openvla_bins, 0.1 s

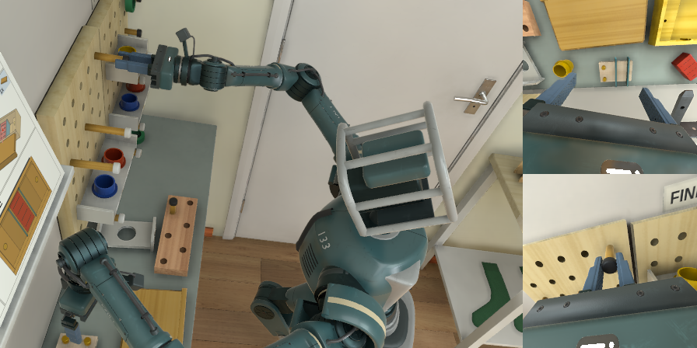R -319 -261 1071, -98 -14 -13, 1 -72 69, 22. L -328 265 909, -18 67 72, -28 66 -69, 110. Base. Camera 1133, 18 -67 -72

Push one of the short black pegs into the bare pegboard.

128 129 128 128 128 129 3 128 128 128 128 128 128 255 128 128 128
